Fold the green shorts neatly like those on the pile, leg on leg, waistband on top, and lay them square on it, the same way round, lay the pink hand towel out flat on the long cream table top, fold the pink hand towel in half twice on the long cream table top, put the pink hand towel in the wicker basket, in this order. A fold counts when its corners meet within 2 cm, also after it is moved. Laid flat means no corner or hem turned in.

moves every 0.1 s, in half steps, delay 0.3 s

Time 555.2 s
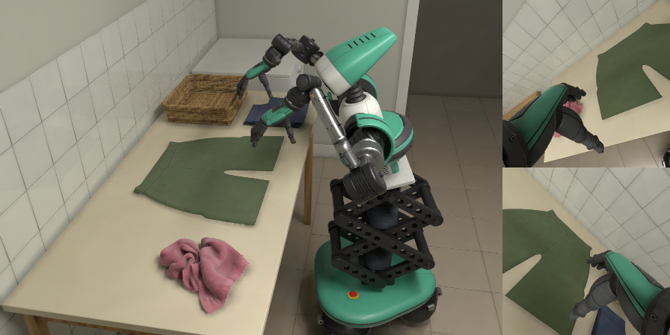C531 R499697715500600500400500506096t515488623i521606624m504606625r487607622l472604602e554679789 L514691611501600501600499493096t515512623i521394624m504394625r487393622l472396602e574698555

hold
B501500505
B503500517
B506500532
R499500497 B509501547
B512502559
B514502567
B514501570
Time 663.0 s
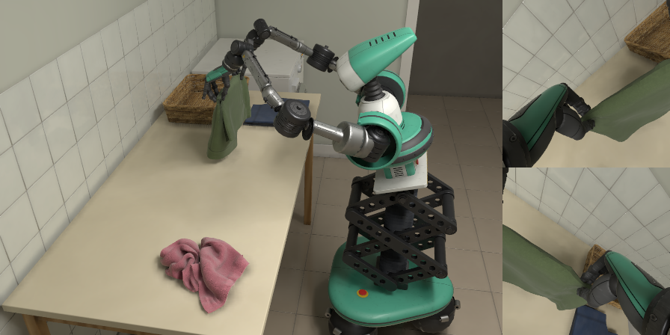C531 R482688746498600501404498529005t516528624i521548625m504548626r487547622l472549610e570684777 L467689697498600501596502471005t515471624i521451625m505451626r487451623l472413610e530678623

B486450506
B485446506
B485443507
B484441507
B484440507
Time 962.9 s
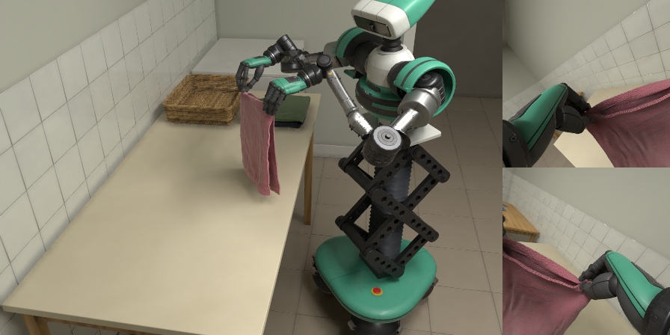C531 R491674679459585467418450472000t514540624i522553627m502552626r487547621l472549609e541686777 L509674636449586492576549542001t517463625i522446627m502447626r487453622l472451609e588684581

B496521425
B495520430
B495518435
B496516442
B497514450
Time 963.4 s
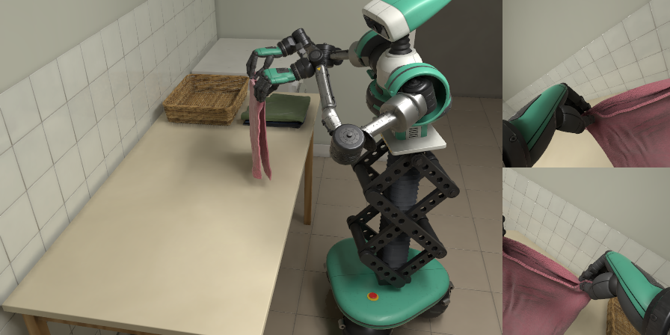C531 R499674708451585480413450498000t514540624i522553626m502552627r487547621l472549609e576686787 L504674661449586508585549518001t518463625i522446627m502448626r487453622l472451609e564684586

B497511459
B498509468
B498506478
B499503488
hold
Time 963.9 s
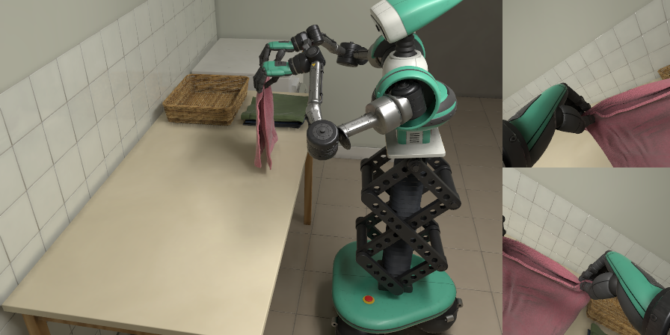C531 R510674727448585491415450516000t514541624i522553626m502552627r487547621l472549609e602686788 L505674680452586518587549500001t518463625i522446627m502448626r487453622l472451609e548684594

R499500502
hold
hold
hold
hold
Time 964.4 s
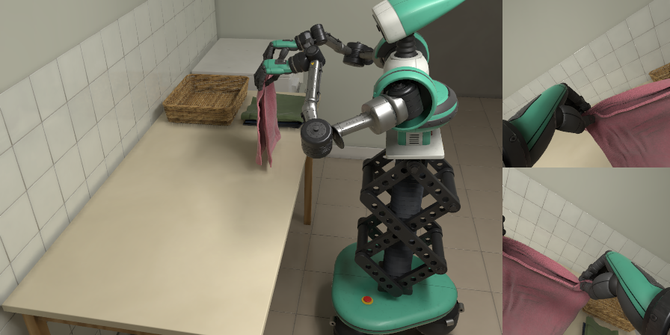C531 R513674731448585493416450519000t514541624i522553626m502552627r487547621l472549609e607686787 L506674684452586520587549496001t518463625i522446627m502448626r487453622l472451609e545684596

hold
hold
hold
hold
hold
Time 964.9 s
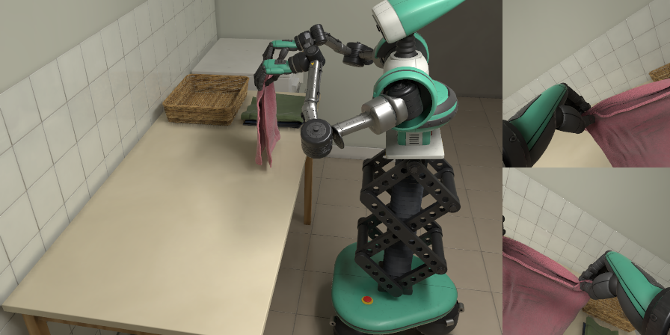C531 R513674731448585493416450519000t514541624i522553626m502552627r487547621l472549609e607686787 L506674684452586520587549496001t518463625i522446627m502448626r487453622l472451609e545684596

hold
hold
hold
hold
hold
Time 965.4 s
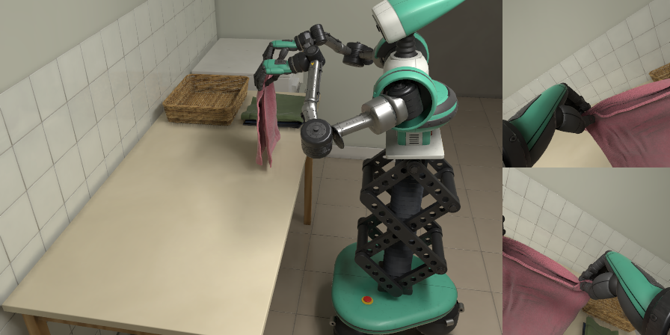C531 R513674731448585493416450519000t514541624i522553626m502552627r487547621l472549609e607686787 L506674684452586520587549496001t518463625i522446627m502448626r487453622l472451609e545684596

R507502498 L504502500
R511506498501502498500 L510506497501502498500
R514514497500502496500 L511514498499504497500
R512522496500502494500 L510522497500504496500
R504530500500502494500 L501532498498504493500
R493536502499502491500 L489538500498504493500t503457476
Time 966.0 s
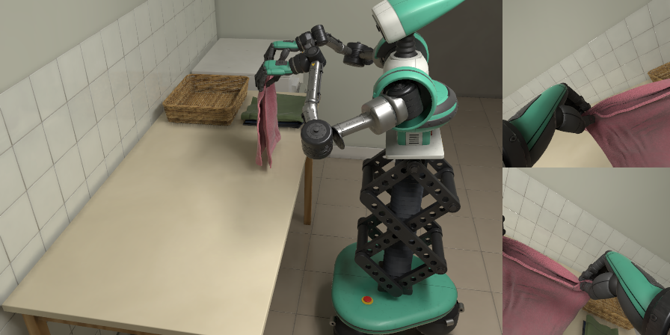C531 R514675730449586493415451520000t514541624i522553626m502552627r487547621l472549609e608686788 L507675684453586521587549495001t518463625i522446627m502448626r487453622l472451609e545684596

R481536506499502491500 L478536502498504493500
R472534507498502493500 L471532504498504493500
R470530506500500496500 L468530505
R470530506500500496500 L466530506500502496500
R469528508500500496500 L466530506500502494500
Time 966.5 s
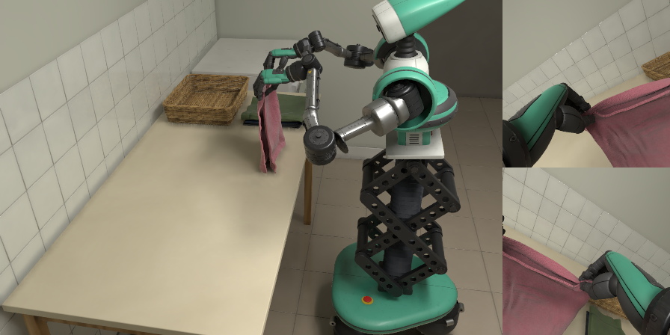C531 R513684731455589494412457522000t514541624i522553626m502552627r487547621l472549609e608688787 L505684684459589521590543492001t518463625i522446627m502448626r487453622l472451609e547688593

R469528508498500493500 L466528506498502493500
R467528507498500493500 L466528504498502493500e499500502
R467528507500500494500 L466528506500502494500e499498504
R467526509500500496500 L464526506500502496500
R465526508500500496500 L464526506498502495500
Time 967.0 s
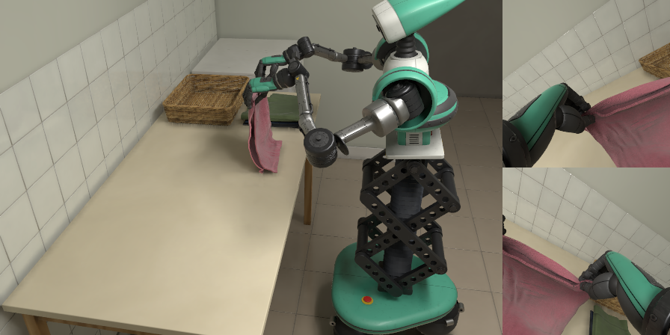C531 R504692733460591492410463522000t514541624i522553626m502552627r487547621l472549609e605691784 L496692686465591521592538489001t518463625i522446627m502448626r487453622l472451609e548690594

R465526508500500496500 L464526506498502495500
R465526508500500496500 L464526506500502496500
R465526508498500495500 L464526506500500494500
R466526506498500493500 L466526506500500494500
R467524509500500494500 L464526506500502496500
